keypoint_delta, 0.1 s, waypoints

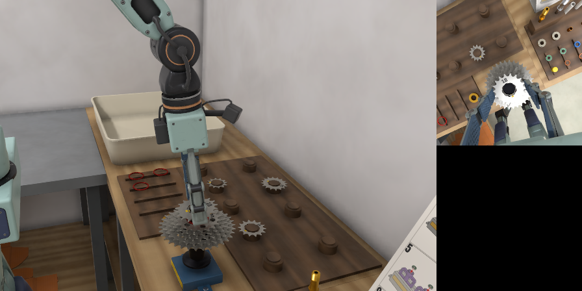R -27 406 661, 13 99 2, 18 -1 -98, 75. Base. Camera 574, 1 41 91, 100 -3 0

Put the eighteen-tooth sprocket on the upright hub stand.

R502500500501500493499500507 B500501500
